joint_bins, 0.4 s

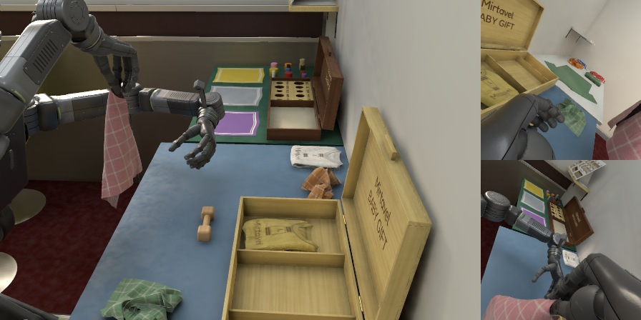R joints 135 24 -74 84 -63 77 -170, 433 27 1217, 5 11 -99, 44 89 12, 0, tips 12 39 126, 22 51 126, 4 51 127, -13 46 122, -27 49 109. L joints 94 45 -81 66 158 -76 -5, 537 147 990, -66 -68 -33, -72 70 0, 60, tips 15 -9 124, 21 -84 126, 4 -84 125, -13 -85 122, -27 -87 109. Torso joints 181. Base. Camera 796 -957 1561, -8 88 -47, 100 8 -1

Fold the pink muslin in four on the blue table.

127 126 129 126 130 129 122 0 128 128 128 128 128 128 128 128 128 128 128 128 128 128 128 124 123 134 120 126 120 128 160 128 128 128 128 128 128 128 128 128 128 128 128 128 128 128 128 128 128 128
